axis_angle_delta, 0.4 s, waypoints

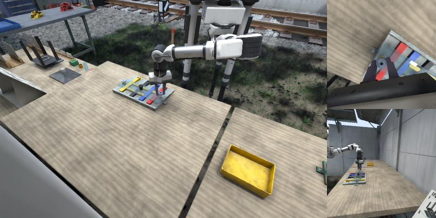R 528 -322 69, 0 0 -100, 29 -96 0, 27. Base. Camera 1218 -251 615, -72 -6 -70, -8 100 0

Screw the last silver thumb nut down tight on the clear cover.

position: -0.1 0.1 -1.0; gripper: 0.0
base: 0.0 0.0 0.0
